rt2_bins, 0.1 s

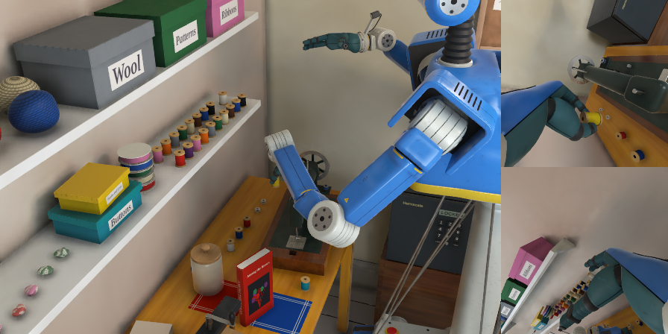R 421 -245 1279, 32 94 7, 94 -31 -12, 96, tips 15 -12 123, 21 106 124, 4 106 125. L 526 -65 897, 43 -11 -90, 25 97 0, 10, tips 15 -29 124, 15 -62 126, 7 -45 63. Camera 141 1364 1761, 27 -83 -49, -96 -29 -3

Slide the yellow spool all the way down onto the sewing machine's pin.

0 128 128 128 128 128 128 0 128 128 128 128 128 128 128 128 128 119 117 139 129 130 115 255 128 128 128 128 128 128 128 128 128
